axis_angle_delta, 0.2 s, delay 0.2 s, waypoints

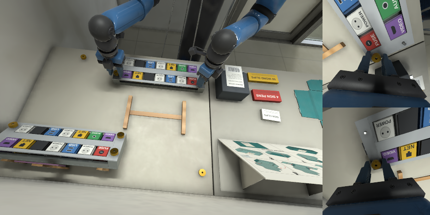R 422 -220 61, 0 0 -100, -24 97 0, 34. L 290 140 60, 0 0 -100, -95 32 0, 34. Base. Camera 738 106 644, -39 -12 -91, -42 91 6

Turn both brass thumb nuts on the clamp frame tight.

right position: 0.0 0.0 0.0; rotation: 0.00 0.00 1.00 54.5
left position: 0.0 0.0 0.0; rotation: 0.00 0.00 1.00 49.6; gripper: 1.3
base: 0.0 0.0 0.0
